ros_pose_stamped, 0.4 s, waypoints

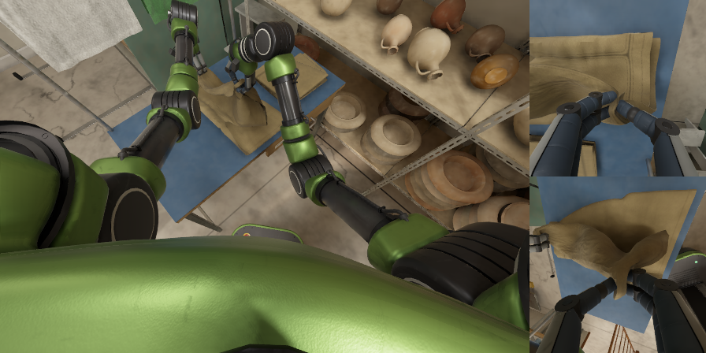R 593 181 1034, 8 25 -96, -42 -87 -27, 0, tips 0 -7 141, 12 9 145, -12 9 144. L 767 404 912, -6 -9 -99, 67 74 -11, 0, tips 0 6 141, 12 -10 145, -12 -11 145. Base. Camera 91 11 1549, 35 6 -94, 16 -99 0
right_pose: {position: {x: 0.5933, y: 0.1808, z: 1.0339}, orientation: {x: -0.967, y: 0.217, z: -0.014, w: 0.135}}
right_gripper: {position: 0.0000}
right_thumb: {thumb_x: 0.0000, thumb_y: -0.0066, thumb_z: 0.1413}
right_index: {index_x: 0.0115, index_y: 0.0086, index_z: 0.1447}
right_middle: {middle_x: -0.0115, middle_y: 0.0087, middle_z: 0.1445}
left_pose: {position: {x: 0.7671, y: 0.4038, z: 0.9123}, orientation: {x: -0.358, y: -0.932, z: 0.051, w: 0.013}}
left_gripper: {position: 0.0000}
left_thumb: {thumb_x: 0.0000, thumb_y: 0.0056, thumb_z: 0.1412}
left_index: {index_x: 0.0115, index_y: -0.0097, index_z: 0.1449}
left_middle: {middle_x: -0.0115, middle_y: -0.0107, middle_z: 0.1453}
base: {forward: 0.0000, left: 0.0000, turn_left: 0.000}

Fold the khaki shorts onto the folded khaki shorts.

right_pose: {position: {x: 0.5604, y: 0.2021, z: 1.0465}, orientation: {x: -0.972, y: 0.195, z: -0.027, w: 0.129}}
right_thumb: {thumb_x: 0.0000, thumb_y: 0.0081, thumb_z: 0.1338}
right_index: {index_x: 0.0115, index_y: -0.0052, index_z: 0.1383}
right_middle: {middle_x: -0.0115, middle_y: -0.0057, middle_z: 0.1378}
left_pose: {position: {x: 0.7350, y: 0.4259, z: 0.9309}, orientation: {x: -0.348, y: -0.936, z: 0.045, w: 0.012}}
left_thumb: {thumb_x: 0.0000, thumb_y: -0.0084, thumb_z: 0.1338}
left_index: {index_x: 0.0115, index_y: 0.0060, index_z: 0.1379}
left_middle: {middle_x: -0.0115, middle_y: 0.0057, middle_z: 0.1379}
